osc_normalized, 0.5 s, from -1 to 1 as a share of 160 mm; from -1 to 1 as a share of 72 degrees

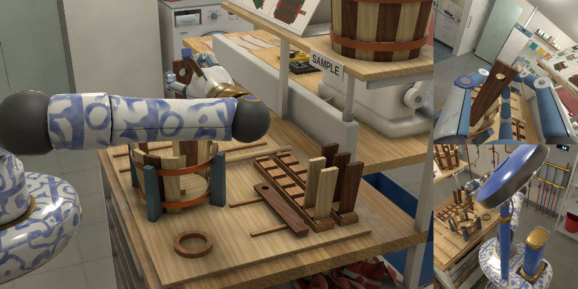R 472 -83 1231, -5 100 0, 100 5 2, 35, tips 0 -37 153, 16 11 147, -17 10 147. Base. Camera 171 -1031 1565, 31 84 -44, 93 -36 -2

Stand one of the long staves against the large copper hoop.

[-0.005, -0.061, -0.440, 0.082, 0.000, 0.000, 0.72, 0.000, 0.000, 0.000, 0.000, 0.000, 0.000, 0.000, 0.000, 0.000, 0.000, 0.000, 0.000]
